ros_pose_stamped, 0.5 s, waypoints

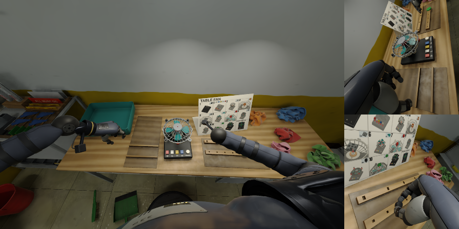R 385 -369 161, 0 0 -100, 37 -93 0, 3, tips 15 34 123, 16 60 125, 7 45 63, -10 43 56, -22 41 51. L 450 200 290, 0 0 -100, -36 93 0, 26, tips 15 -19 125, 15 -75 125, 6 -43 74, -10 -40 66, -22 -39 59. Camera 125 -16 823, 62 -13 -77, -21 -98 0
right_pose: {position: {x: 0.3852, y: -0.3694, z: 0.1607}, orientation: {x: -0.982, y: -0.188, z: 0.001, w: 0.001}}
right_gripper: {position: 0.0029}
right_thumb: {thumb_x: 0.0153, thumb_y: 0.0345, thumb_z: 0.1235}
right_index: {index_x: 0.0157, index_y: 0.0597, index_z: 0.1247}
right_middle: {middle_x: 0.0069, middle_y: 0.0450, middle_z: 0.0631}
right_ring: {ring_x: -0.0100, ring_y: 0.0433, ring_z: 0.0556}
right_little: {little_x: -0.0216, little_y: 0.0415, little_z: 0.0511}
left_pose: {position: {x: 0.4500, y: 0.1996, z: 0.2901}, orientation: {x: -0.184, y: 0.983, z: 0.000, w: 0.001}}
left_gripper: {position: 0.0257}
left_thumb: {thumb_x: 0.0149, thumb_y: -0.0185, thumb_z: 0.1246}
left_index: {index_x: 0.0149, index_y: -0.0750, index_z: 0.1252}
left_middle: {middle_x: 0.0064, middle_y: -0.0434, middle_z: 0.0745}
left_ring: {ring_x: -0.0098, ring_y: -0.0400, ring_z: 0.0660}
left_little: {little_x: -0.0215, little_y: -0.0389, little_z: 0.0593}

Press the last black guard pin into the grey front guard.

right_pose: {position: {x: 0.4324, y: -0.2460, z: 0.1899}, orientation: {x: -0.934, y: -0.358, z: 0.001, w: 0.001}}
right_gripper: {position: 0.0000}
right_thumb: {thumb_x: 0.0163, thumb_y: 0.0455, thumb_z: 0.1199}
right_index: {index_x: 0.0176, index_y: 0.0471, index_z: 0.1200}
right_middle: {middle_x: 0.0069, middle_y: 0.0450, middle_z: 0.0630}
right_ring: {ring_x: -0.0102, ring_y: 0.0436, ring_z: 0.0553}
right_little: {little_x: -0.0209, little_y: 0.0406, little_z: 0.0518}
left_pose: {position: {x: 0.4501, y: 0.1997, z: 0.2902}, orientation: {x: -0.185, y: 0.983, z: 0.000, w: 0.001}}
left_gripper: {position: 0.0255}
left_thumb: {thumb_x: 0.0150, thumb_y: -0.0186, thumb_z: 0.1246}
left_index: {index_x: 0.0157, index_y: -0.0755, index_z: 0.1247}
left_middle: {middle_x: 0.0063, middle_y: -0.0435, middle_z: 0.0738}
left_ring: {ring_x: -0.0099, ring_y: -0.0400, ring_z: 0.0661}
left_little: {little_x: -0.0213, little_y: -0.0390, little_z: 0.0594}
